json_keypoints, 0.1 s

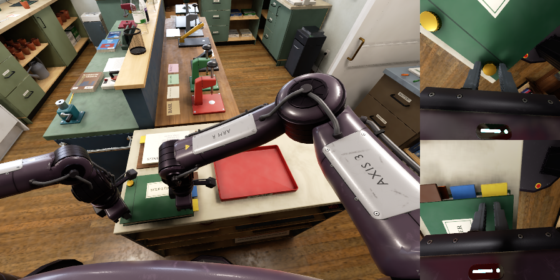R 346 107 46, 0 0 -100, -98 -21 0, 13. L 294 314 52, 0 0 -100, -66 -75 0, 31. Base. Head 4 50. Camera 131 9 663, 63 5 -77, 7 -100 0
{"right": {"points": [346.4, 106.8, 165.8, 362.4, 110.0, 45.8, 330.3, 103.1, 45.8]}, "left": {"points": [293.8, 313.7, 172.4, 276.9, 294.6, 52.4, 310.7, 332.6, 52.4]}, "base": [0.0, 0.0, 0.000], "head": [0.074, 0.880]}

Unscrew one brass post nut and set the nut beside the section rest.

{"right": {"points": [345.8, 106.9, 164.0, 361.8, 109.8, 44.0, 329.6, 103.0, 44.0]}, "left": {"points": [293.2, 314.5, 172.4, 280.5, 304.6, 52.5, 305.6, 324.0, 52.4]}, "base": [0.2, 0.0, -0.001]}
